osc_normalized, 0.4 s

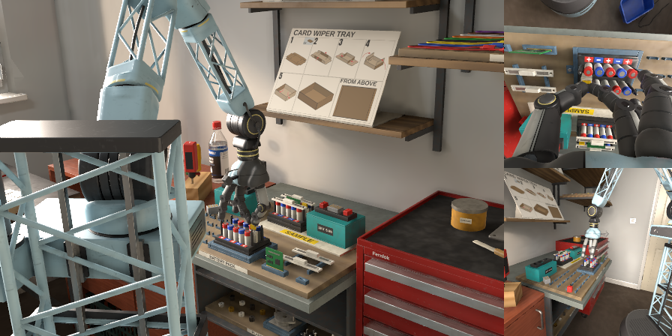R 592 -143 988, -1 -2 -100, 56 83 -2, 0, tips 0 -11 176, 30 95 176, 0 8 178, -30 96 176. Base. Camera -934 -416 1633, 94 16 -31, 16 -99 -4

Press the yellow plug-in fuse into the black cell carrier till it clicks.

[0.001, 0.003, -0.078, 0.000, 0.000, 0.000, 1.00, 0.000, 0.000, 0.000, 0.000, 0.000, 0.000, 0.000, 0.000, 0.000, 0.000, 0.000, 0.000, 0.000, 0.000, 0.000]
